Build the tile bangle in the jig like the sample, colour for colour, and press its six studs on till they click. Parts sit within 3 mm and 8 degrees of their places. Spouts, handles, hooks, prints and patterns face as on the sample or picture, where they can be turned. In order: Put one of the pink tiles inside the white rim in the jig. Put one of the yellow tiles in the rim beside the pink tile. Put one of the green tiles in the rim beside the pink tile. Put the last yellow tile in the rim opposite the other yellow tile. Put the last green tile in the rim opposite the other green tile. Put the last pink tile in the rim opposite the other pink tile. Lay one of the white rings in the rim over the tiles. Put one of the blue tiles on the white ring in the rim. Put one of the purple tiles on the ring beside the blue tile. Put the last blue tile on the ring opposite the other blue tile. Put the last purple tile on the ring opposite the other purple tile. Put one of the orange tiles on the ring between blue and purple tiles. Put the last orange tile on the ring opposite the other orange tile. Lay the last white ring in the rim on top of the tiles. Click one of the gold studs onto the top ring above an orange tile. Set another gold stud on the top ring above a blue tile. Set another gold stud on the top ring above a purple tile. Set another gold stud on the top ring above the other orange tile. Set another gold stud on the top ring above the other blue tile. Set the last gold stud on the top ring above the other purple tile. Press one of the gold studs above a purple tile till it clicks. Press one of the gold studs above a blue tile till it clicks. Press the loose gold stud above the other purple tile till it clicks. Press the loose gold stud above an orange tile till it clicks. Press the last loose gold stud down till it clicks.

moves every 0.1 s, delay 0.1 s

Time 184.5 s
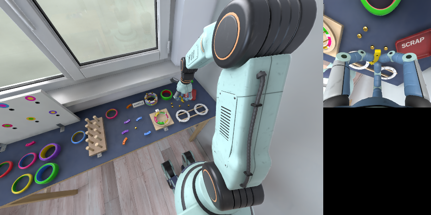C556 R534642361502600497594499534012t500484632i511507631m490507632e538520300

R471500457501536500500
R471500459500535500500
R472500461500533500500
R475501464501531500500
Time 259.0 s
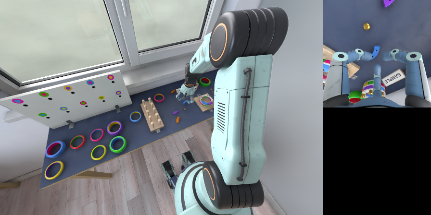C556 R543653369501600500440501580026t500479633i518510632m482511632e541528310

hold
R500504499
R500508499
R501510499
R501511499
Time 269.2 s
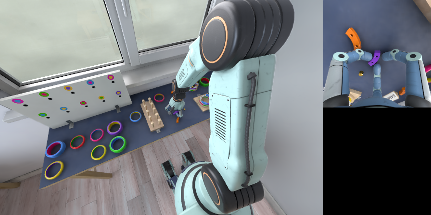C556 R524659346500600500452500588026t500479632i518510632m482510632e533522301

hold
Rt500505500i496498500m504498500
Rt500504500i496498500m504498500
Rt500504500i496497500m504497500
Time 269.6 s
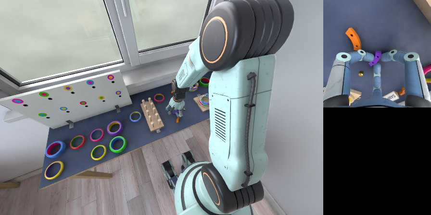C556 R524659346500600500452500588017t500484632i515509632m486509632e533522301

Rt500499500i500499500m500499500
Rt500501498i497498497m502498497
Rt500503496i495496495m505496495
Rt500505496i494496495m506496495
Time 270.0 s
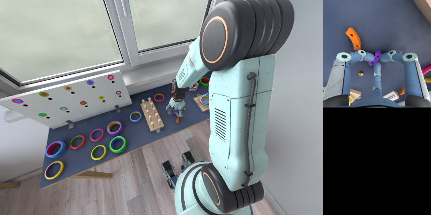C556 R524659346500600500452500588014t500484632i513508632m488508632e533522301

Rt500505497m505496497
Rt500506497i497496498
Rt500505498i499496499m502496498
Rt500504498i501496500m501496499
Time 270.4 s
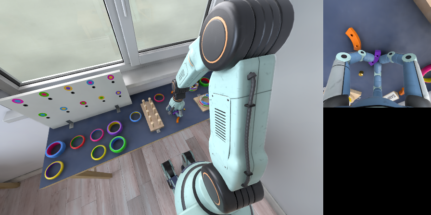C556 R524659346500600500452500588012t500484632i510508631m489508631e533522301

R500499500
R500494500t500505498
R500487500t500505497
R501481500
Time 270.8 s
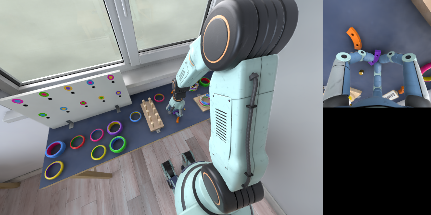C556 R524657346500600500452500588012t500484633i510508631m490508632e534522300

R503478501
R506475504
R511474507500501500500i502496500m500496498
R518476511
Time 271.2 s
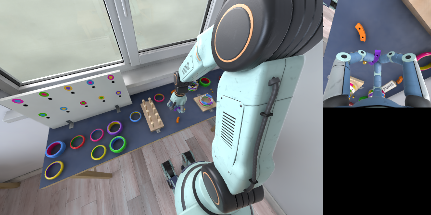C556 R526647348500600500452500588012t500484632i510508631m490508632e536517294

R525480515499501500500
R532486520
R537492523500502500500
R541496525i499496498m500495498
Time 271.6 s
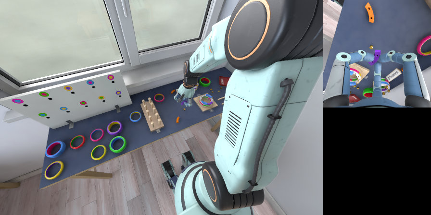C556 R538639355499600499453500588013t500484632i512507632m489507631e540516292

R542499526500502499500t500506496
R543500526500502499500i498495498m501494498
R542501525
R540502524501502499500i498494497
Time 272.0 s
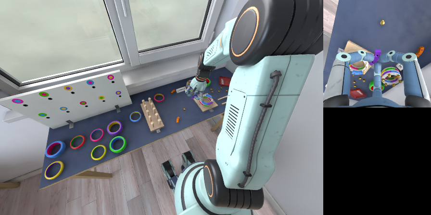C556 R557638366500600499456501590013t500484632i512507632m489507631e546519299

R538503523
R534506520501502500500
R527509517
R518510511
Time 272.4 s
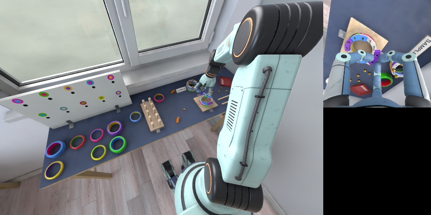C556 R573640375499600500458500591013t500484633i512507632m489507632e553525307

R508509505500500499500
R503505502
hold
R500500500
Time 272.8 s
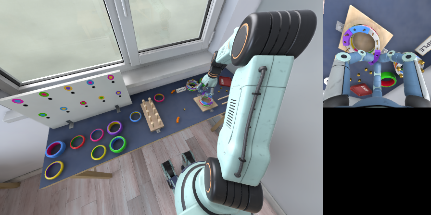C556 R576643377500600500458500591013t500484633i512507632m489507632e556529311

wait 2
R500501500499500501500
R500501501497500503500
R500502502497500503500
R500504501
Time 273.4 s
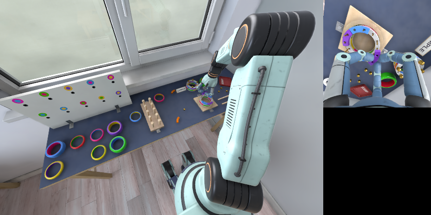C556 R576643377498600498458501591013t500484633i512507632m489507632e556529312

R500505500
R500505500
R500505500
R500506500
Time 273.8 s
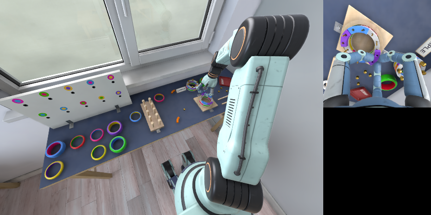C556 R576645378497600497458502591013t500484633i512507632m489507632e557531313

R500506500
R500505500
R500504500
R500505500
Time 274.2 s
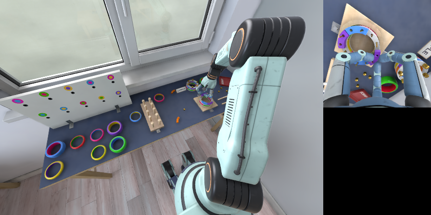C556 R576648378497600496458502591013t500484633i512507632m489507632e557532314

R500505500
R500505500
R500504500
hold
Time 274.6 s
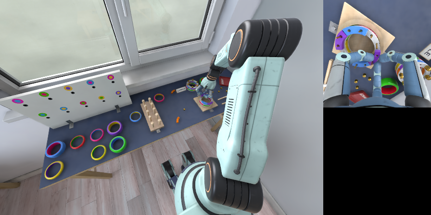C556 R576650378497600497458502591013t500484633i512507632m489507632e557533315

hold
hold
Rt500505497i499497498m500497499
R500500500t500501500i500499500m500499500
Rt500498500i502501500m498501500
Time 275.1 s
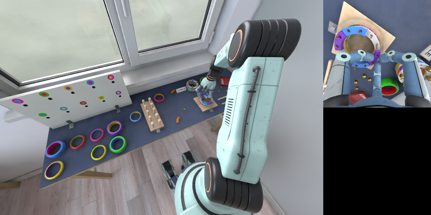C556 R576650378497600497458502591013t500483632i512507632m489507631e557533315

R500498500t500496500i504502500m496502500
R500492500t500495500i505503500m495503500
R499485499t500497500i504503500m495503500
R495479494500497500500i503502501m496502501
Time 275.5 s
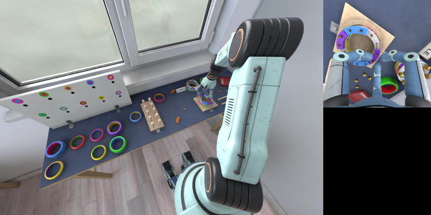C556 R576648378497600497458502591022t500479633i515509632m485509631e557532315

R488475489500494500500
R479479481500490500500
R471486474501487500500i501500500
R465492468501484500500
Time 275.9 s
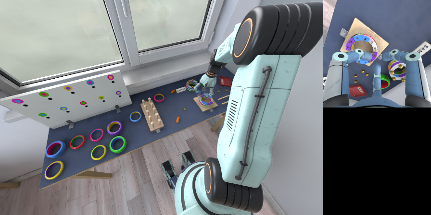C556 R569639371498600497448501586026t500479632i517511633m482511632e553525307

R462496465501482500500
R461498464500482500500
R461499464500482500500
R460500463501481500500
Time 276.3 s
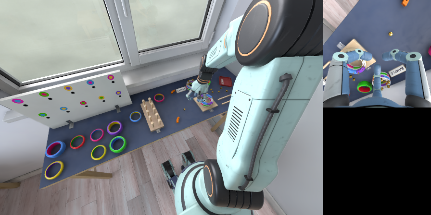C556 R552637356499600498428500569026t500479632i518510633m482511632e546517295

R460501463501481500500
R462504466500482500500
R466508469500484500500
R470514473500486500500
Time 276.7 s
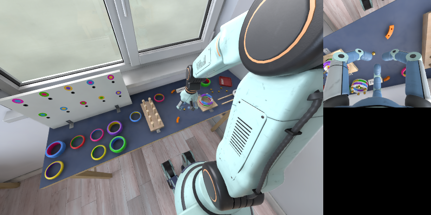C556 R535638341500600500411500546026t500479632i518510633m482511632e541512284

R476520477500489500500
R484525484500492501500
R490527491500495501500
R495522496
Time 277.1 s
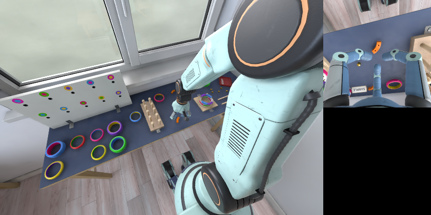C556 R526648333500600500405500532026t500479632i518510633m482511632e537512284

R498515498
R500507500500500500500
R500502500
hold
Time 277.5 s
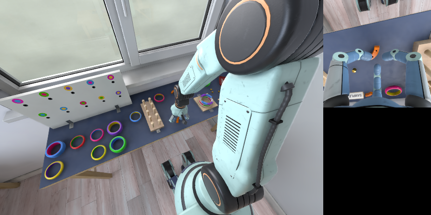C556 R525653332500600500405500531026t500479632i518510633m482511632e535515290

R500500500
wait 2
R500504500
R501508500
R501511499
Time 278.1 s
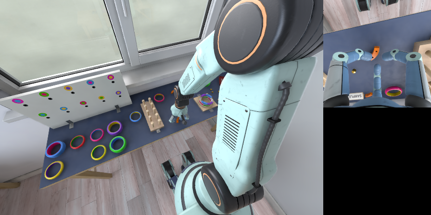C556 R525654332500600500405500531026t500479632i518510633m482511632e535515291

R500511499
R500509500
R500506500
R500504500
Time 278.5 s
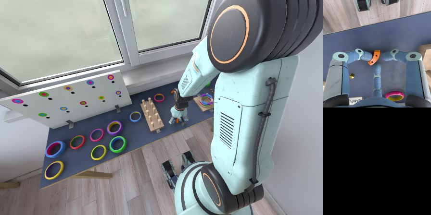C556 R525659332500600500405500531026t500479632i518510633m482511632e534518294

hold
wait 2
Rt500505500i496497500m504497500
hold
Rt500505500i496498500
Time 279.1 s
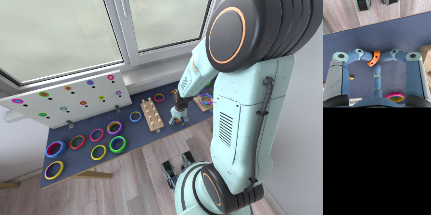C556 R525659332500600500405500531024t500480632i517510633m483510632e534518295

Rt500504500i495498500m504498500
Rt500499500i495498500m504498500
Rt500500499i499499499m501499499
Rt500502498i497497497m502498498
